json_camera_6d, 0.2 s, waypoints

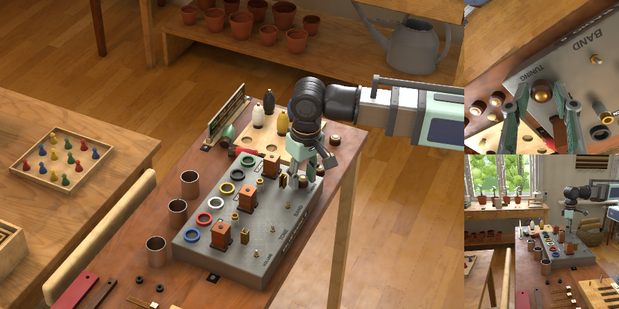R 160 56 1672, 1 75 66, -84 36 -40, 36. Base. Camera 1204, -1 -76 -65
{"arm": {"position": [0.160, 0.056, 1.672], "rotation": [0.538, 0.551, -0.638, -0.843, 0.358, -0.403], "gripper": 0.036}, "base": [0.000, 0.000, 0.000]}

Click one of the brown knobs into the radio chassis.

{"arm": {"position": [0.161, 0.055, 1.671], "rotation": [0.538, 0.550, -0.639, -0.843, 0.359, -0.401], "gripper": 0.040}, "base": [0.000, 0.000, 0.000]}
